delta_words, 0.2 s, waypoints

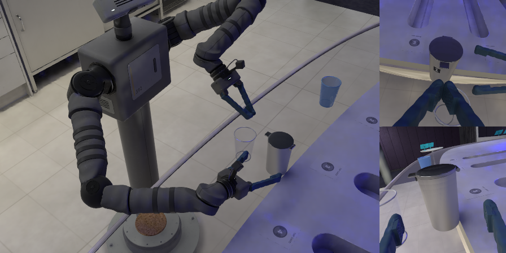R 200 972 900, 73 18 66, 67 0 -74, 124. L 175 878 1057, 57 64 -51, -67 0 -75, 0. Camera 1063, -2 66 75, 100 4 0

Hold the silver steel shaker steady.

R right 18 down 5 away 19 tipaway 0 L right 0 tipaway 0
